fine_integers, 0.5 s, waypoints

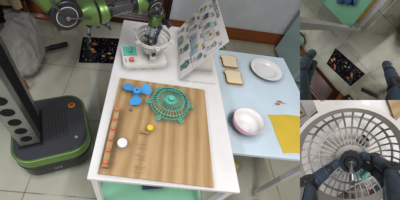R 629 -70 928, -1 -1 -100, -78 -62 2, 39, tips 0 -28 145, 12 27 146, -12 29 146. L 420 307 719, 37 11 -92, -89 -25 -39, 126, tips 0 75 145, 12 -74 147, -12 -74 147. Base. Camera 258 -885 1578, 28 55 -79, 94 -32 11
62888,-6977,92782,28174,-13538,-125,3857,0,-2760,14490,1151,2741,14627,-1152,2871,14619,42001,30732,71930,-22348,16963,-3367,12610,0,7515,14545,1152,-7404,14655,-1152,-7404,14655,0,0,0

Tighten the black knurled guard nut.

62760,-6992,92598,26573,-16461,-132,2324,0,-1370,14095,1151,1766,14392,-1152,1550,14307,42003,30723,71945,-22331,16955,-3353,12610,0,7519,14542,1152,-7410,14652,-1151,-7410,14652,-2,-10,-1
